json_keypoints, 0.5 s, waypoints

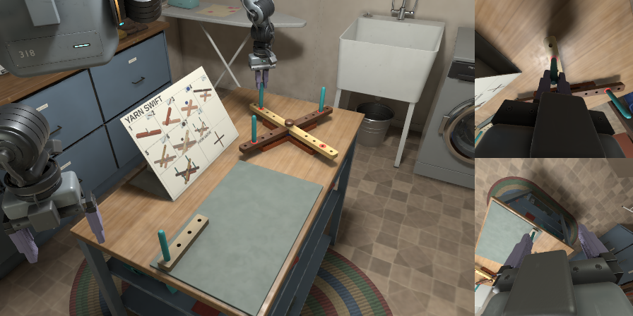R 660 -10 332, 0 0 -100, 0 -100 0, 94. L -64 655 162, 0 -1 -100, 15 99 -1, 17. Base. Camera 1119 132 789, -75 26 -61, 35 94 -3
{"right": {"points": [659.5, -10.3, 451.9, 659.5, 46.7, 331.9, 659.5, -67.3, 331.9]}, "left": {"points": [-63.8, 655.8, 282.4, -61.6, 673.2, 162.2, -67.2, 637.1, 162.5]}, "base": [0.0, 0.0, 0.000]}

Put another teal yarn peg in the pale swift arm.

{"right": {"points": [659.6, -10.2, 452.1, 659.6, 46.9, 332.1, 659.6, -67.1, 332.0]}, "left": {"points": [-64.9, 656.2, 275.7, -61.0, 684.1, 155.8, -69.5, 629.2, 155.7]}, "base": [-0.1, 0.1, 0.000]}
